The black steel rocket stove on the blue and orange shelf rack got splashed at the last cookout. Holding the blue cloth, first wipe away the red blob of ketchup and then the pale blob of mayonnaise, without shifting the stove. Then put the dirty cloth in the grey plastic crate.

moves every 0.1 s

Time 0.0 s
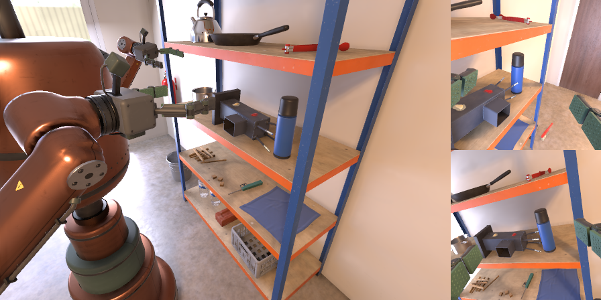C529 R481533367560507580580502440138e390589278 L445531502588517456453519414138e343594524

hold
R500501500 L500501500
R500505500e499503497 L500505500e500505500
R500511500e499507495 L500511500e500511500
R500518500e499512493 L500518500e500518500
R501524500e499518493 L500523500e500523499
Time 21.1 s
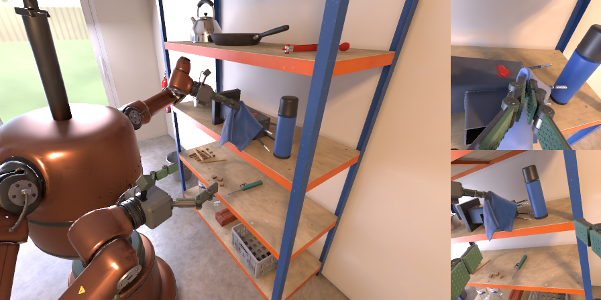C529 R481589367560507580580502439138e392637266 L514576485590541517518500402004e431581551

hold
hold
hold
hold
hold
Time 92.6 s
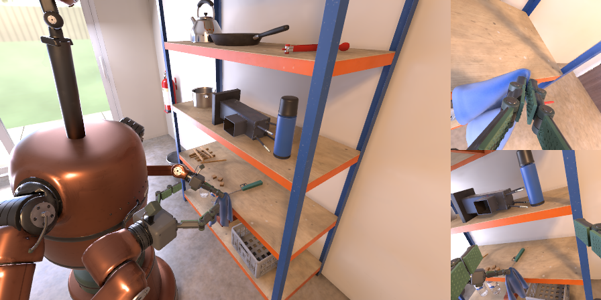C529 R482608367560508579579503439138e392653264 L495701475587542474492460409004e351675502

R500526500e504525496 L500525500e500521496
R500526500e503525496 L500526500500500500500e500521497
R500526500e503525496 L500526500e501520497
R500525500e504525496 L500525500e500520497
R500524500e504525495 L500525500e500520497
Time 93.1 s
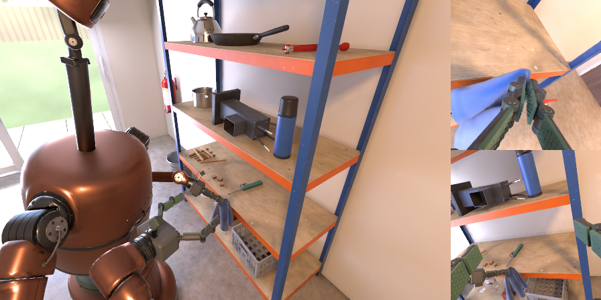C529 R482619367560508579579503439138e393663262 L495712475587542474492460409004e351684500

R499525501e504525496 L500525500e500519497
R499524501e504525496 L500525500e500518497
R500524500e503525496 L500524500e500518498
R499523500e504525496 L500523500e500518497
R499523500e504525496 L500523500e500518497
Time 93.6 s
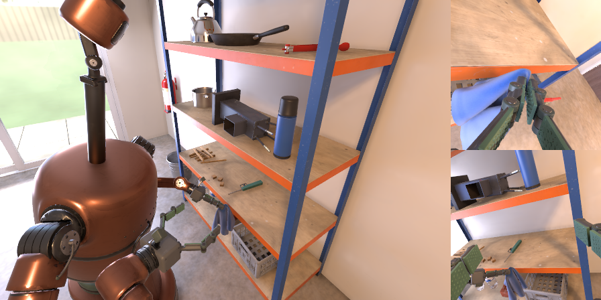C529 R482629367560508579579503439138e395673260 L495723475587542474492460409004e351691498

R499520501500500499500e506523495 L500520499e500517496
R498515501e508519494 L500515499500500499500e500516496
R498508501e507513496 Le499511496
Re504507498 L500502500499500499500
hold
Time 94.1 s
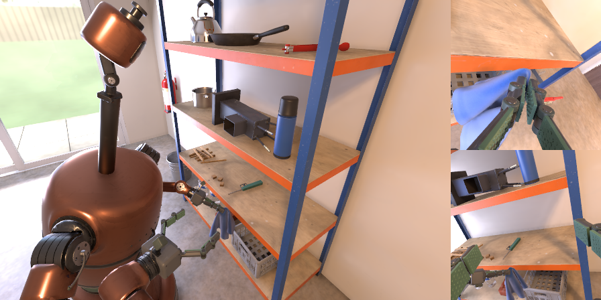C529 R481635367560507579579502439138e398680258 L495729474587541474491460409004e351697497

hold
hold
L500501500
hold
hold
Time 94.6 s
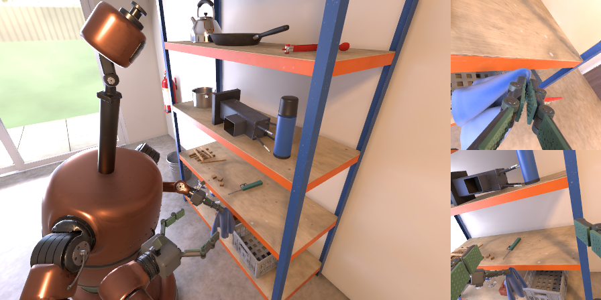C529 R481635367560507579579503439138e398680258 L495729475587541474491460409004e351697497

hold
hold
hold
hold
hold
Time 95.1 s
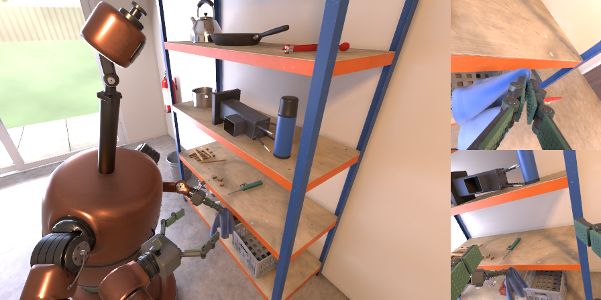C529 R481635367560507579579503439138e398680258 L495729475587541474491460409004e351697497

hold
hold
hold
hold
hold
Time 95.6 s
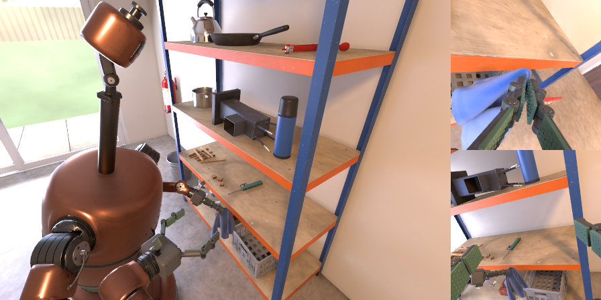C529 R481635367560507579579503439138e398680258 L495729475587541474491460409004e351697497

hold
hold
hold
hold
hold
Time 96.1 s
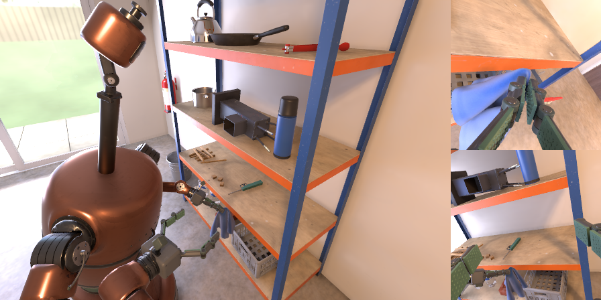C529 R481635367560507579579503439138e398680258 L495729475587541474491460409004e351697497

hold
hold
hold
hold
hold
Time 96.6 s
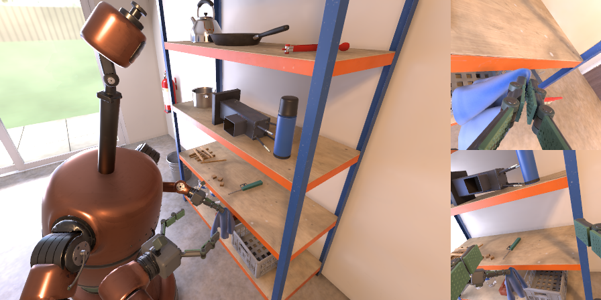C529 R481635367560507579579503439138e398680258 L495729475587541474491460409004e351697497

hold
hold
hold
hold
hold
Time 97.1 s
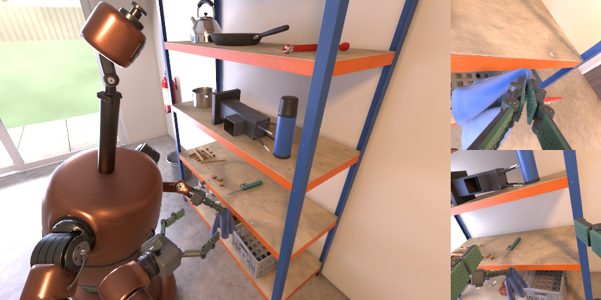C529 R481635367560507579579503439138e398680258 L495729475587541474491460409004e351697497

hold
hold
hold
hold
hold
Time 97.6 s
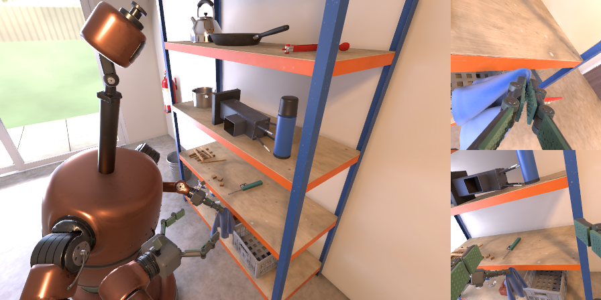C529 R481635367560507579579503439138e398681258 L495729475587541474491460409004e351697497

hold
hold
hold
hold
hold
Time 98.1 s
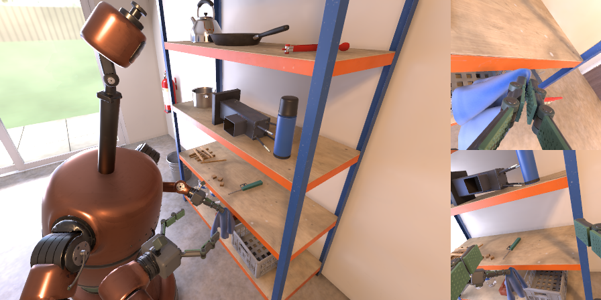C529 R481635367560507579579503439138e398681258 L495729475587541474491460409004e351697497

hold
hold
hold
hold
hold
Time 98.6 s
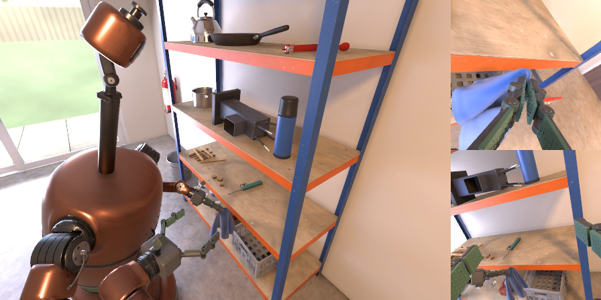C529 R481635367560507579579503439138e398681258 L495729475587541474491460409004e351697497

hold
L502511500504501496500
L504525499508501493500
L508545499513499492500e512500518
L511558498515495492500e526501532
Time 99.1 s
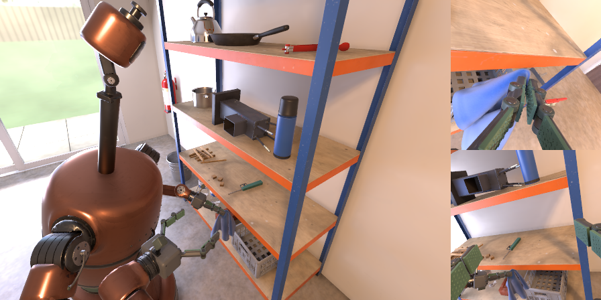C529 R481635367560507579579503439138e398680258 L497735474589538476488467406004e352696500

L514565496514489493500e532514520
L516565493511486493500e535526500
L524558493506485490500
L534548496504486487500
L545541502503489487500
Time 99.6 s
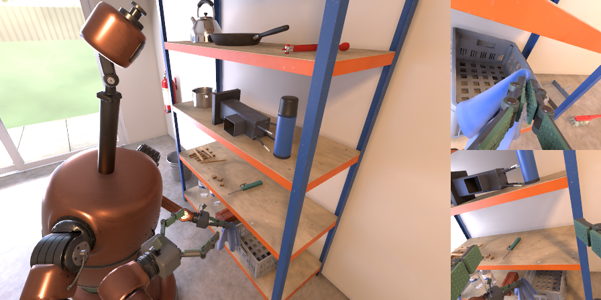C529 R481635367560507579579503439138e398680258 L505761472596526497503481402004e370706506

L553537508503492491500
L558535514503494496500
L560533517504495500500
L562531519504495502500
L563528519504495504500
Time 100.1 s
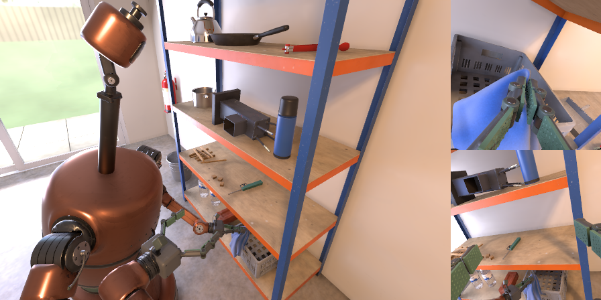C529 R481635367560507579579503439138e398680258 L529776477598518507510485402004e397717502

L564525520504495506500
L564522521504495508500
L565519522504494510500e556509474
L565517522504494511500e558506472
L564518521504495511500e561502472
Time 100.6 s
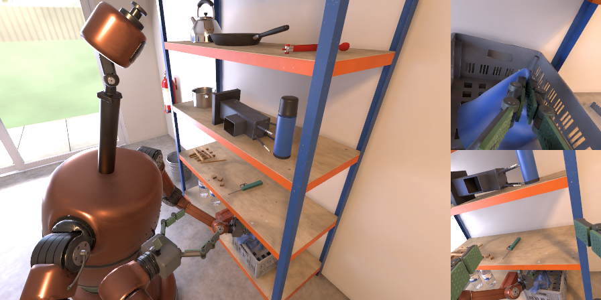C529 R481635367560507579579503439138e398680258 L557785486595526515518492402004e423721494

L559520520504495511500e565496476
L549518517504496510500
L537514512503497508500
L522508508
L510504504501499503500
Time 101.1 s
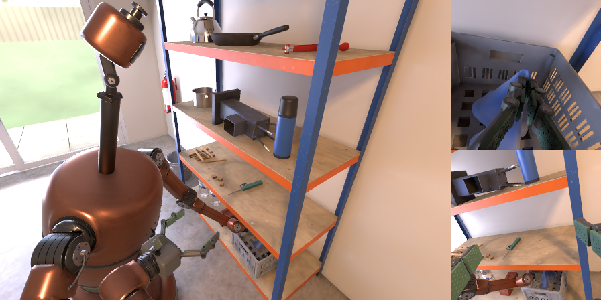C529 R481635367560507579579503439138e398680258 L577792492591536521523499403004e446718487

hold
hold
hold
hold
hold
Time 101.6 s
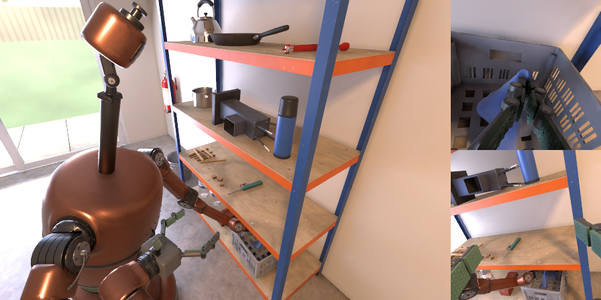C529 R481635367560507579579503439138e398681258 L577792493590538521523500403004e447718487

hold
hold
hold
hold
hold
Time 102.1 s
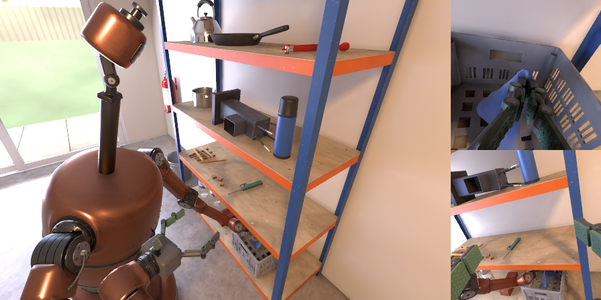C529 R481635367560507579579503439138e398681258 L577792493590538521523500403004e447718487

hold
hold
L500499500501499500500
L500499500500499500540
L500499500500500500540
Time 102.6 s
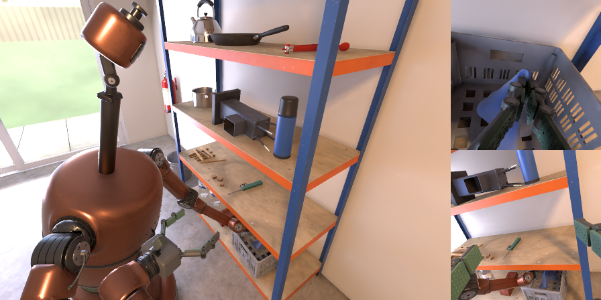C529 R481635367560507579579503439138e398681258 L577792493590538522523500403007e446718486

L500499500500500500540
L500500500500500500540
L500500500500500500540
L500500500500500500540
L500499501500500500540
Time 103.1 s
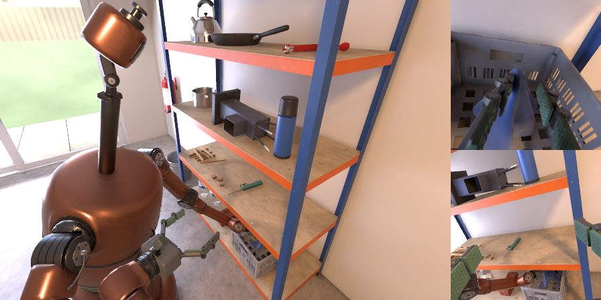C529 R481635367560507579579503439138e398681258 L577792493590538522523500403044e447718486

hold
hold
hold
hold
hold
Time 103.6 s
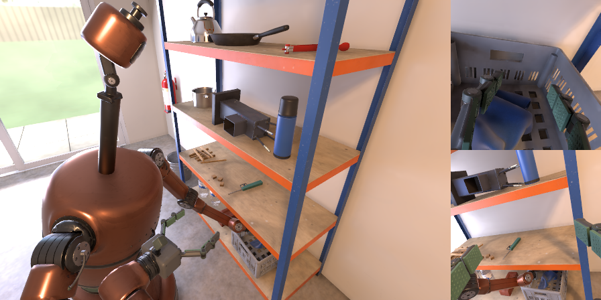C529 R481635367560507579579503439138e398681258 L577792493590538522523500403075e446718487

L493498497500500499500
L481493493499501497500
L466488488498502494500
L454482485497503491500
L446481481497504490500
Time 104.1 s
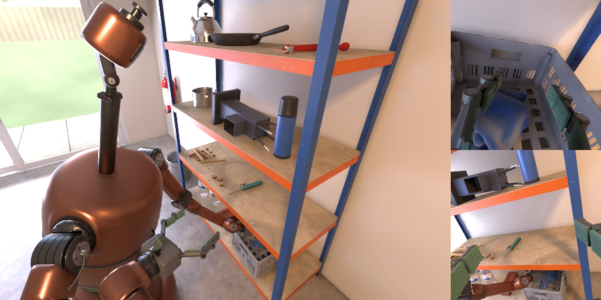C529 R481635367560507579580503439138e398681258 L570790491592535520522498403075e434721489

L441482480496504490500
L440482479496505490500
L439482479496505491500
L440480479496505492500e444493517
L440478480496505493500
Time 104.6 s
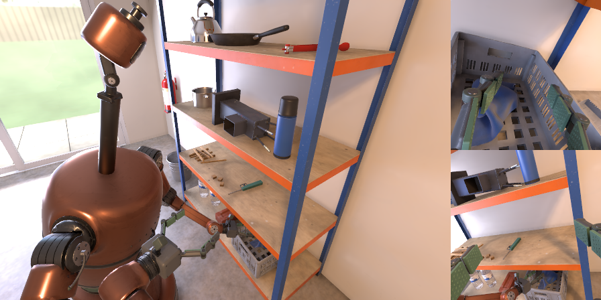C529 R481635367560507579580503439138e398681258 L546782483596524513516490402075e409721497

L441475481496504494500
L442473482496504496500
L443471482496505498500
L444469483497505500500
L446467486497506503500
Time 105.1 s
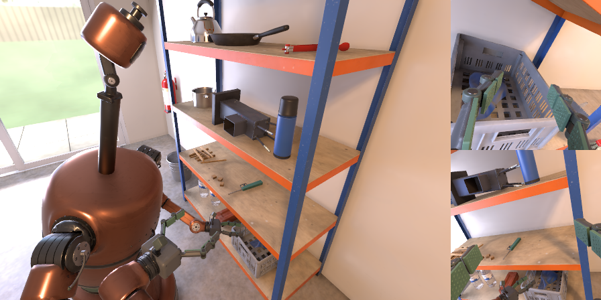C529 R481635367560507579580503439138e398681258 L519770475598520506509484402075e385714502

L450465490497507507500
L458468494498508509500
L468474496498507509500
L480482498499505506500
L490490499
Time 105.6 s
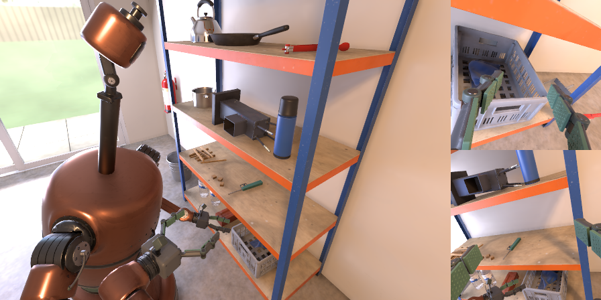C529 R481635367560507579580503439138e398681258 L502759472595532496502481402075e364704502

hold
L499499500500501500500
hold
hold
hold
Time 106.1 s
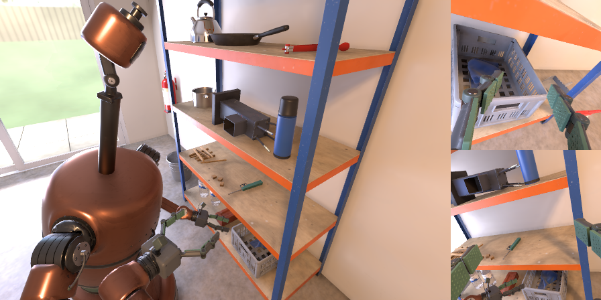C529 R481635367560507579579503439138e398681258 L502758472594533494501481402075e363703503

hold
hold
hold
hold
hold
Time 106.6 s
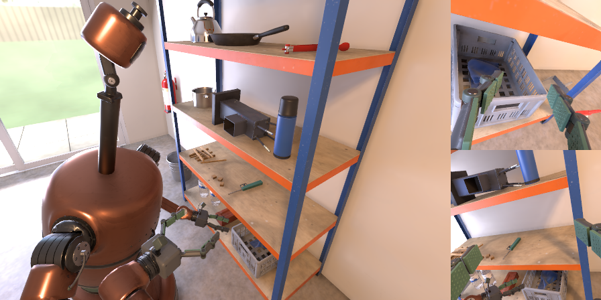C529 R481635367560507579579503439138e398681258 L501758472594532494501481402075e363703503

hold
hold
hold
hold
hold
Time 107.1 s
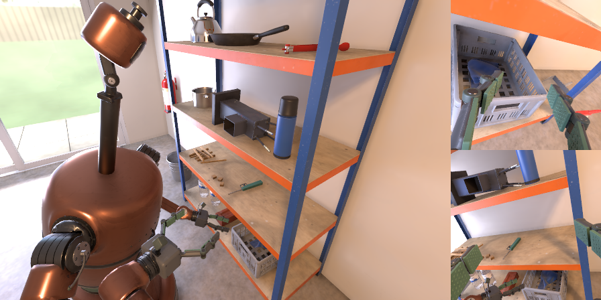C529 R481635367560507579579503439138e398681258 L502758472594532494501481402075e363703503

hold
hold
hold
hold
hold
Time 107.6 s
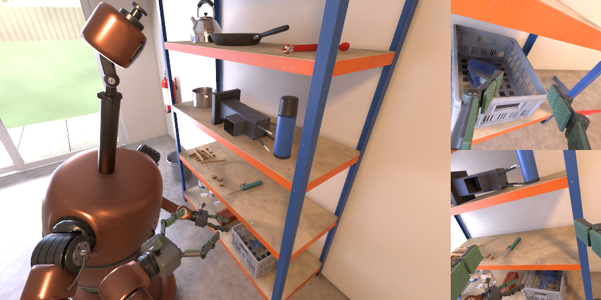C529 R481635367560507579579503439138e398681258 L502758472594532494501481402075e363703503

done
